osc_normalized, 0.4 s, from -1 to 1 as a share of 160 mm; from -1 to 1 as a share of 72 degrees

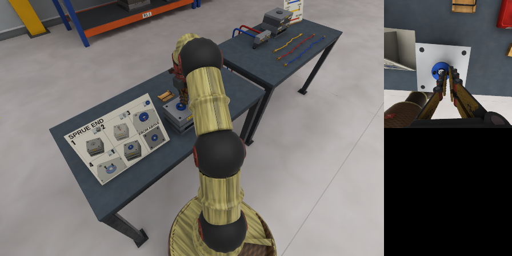R 575 -419 169, 0 -1 -100, 0 -100 1, 4. Camera 28 129 909, 41 -46 -79, -75 -66 0

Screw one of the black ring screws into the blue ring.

[-0.001, 0.002, 0.002, 0.000, 0.000, 0.000, 0.76]
